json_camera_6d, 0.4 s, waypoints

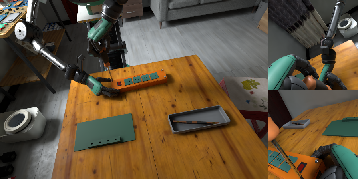R -105 -18 725, 81 4 58, 40 69 -61, 68, tips 15 7 124, 24 92 125, 6 90 125, -10 43 56, -22 42 51. L -134 -161 590, 11 66 75, 91 -36 19, 24, tips 16 -27 124, 23 -65 125, 6 -67 126, -10 -43 56, -21 -38 54. Base. Camera 1237, -10 -64 -77
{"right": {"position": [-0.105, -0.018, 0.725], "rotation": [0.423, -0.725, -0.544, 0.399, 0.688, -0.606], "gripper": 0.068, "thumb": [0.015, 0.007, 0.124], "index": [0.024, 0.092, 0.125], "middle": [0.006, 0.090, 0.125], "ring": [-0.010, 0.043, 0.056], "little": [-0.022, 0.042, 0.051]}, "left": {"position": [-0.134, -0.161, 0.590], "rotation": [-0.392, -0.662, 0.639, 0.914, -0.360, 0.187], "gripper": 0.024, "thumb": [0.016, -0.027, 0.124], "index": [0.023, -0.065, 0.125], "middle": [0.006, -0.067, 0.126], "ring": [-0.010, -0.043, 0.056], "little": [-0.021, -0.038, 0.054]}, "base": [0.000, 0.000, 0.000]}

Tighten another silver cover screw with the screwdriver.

{"right": {"position": [-0.105, -0.018, 0.725], "rotation": [0.422, -0.726, -0.542, 0.404, 0.686, -0.605], "gripper": 0.054, "thumb": [0.015, 0.036, 0.120], "index": [0.023, 0.076, 0.125], "middle": [0.006, 0.075, 0.123], "ring": [-0.010, 0.043, 0.056], "little": [-0.021, 0.042, 0.051]}, "left": {"position": [-0.137, -0.161, 0.589], "rotation": [-0.819, -0.356, 0.450, 0.560, -0.666, 0.493], "gripper": 0.009, "thumb": [0.017, -0.054, 0.115], "index": [0.022, -0.054, 0.121], "middle": [0.006, -0.052, 0.120], "ring": [-0.011, -0.043, 0.055], "little": [-0.020, -0.038, 0.054]}, "base": [0.000, 0.000, 0.000]}
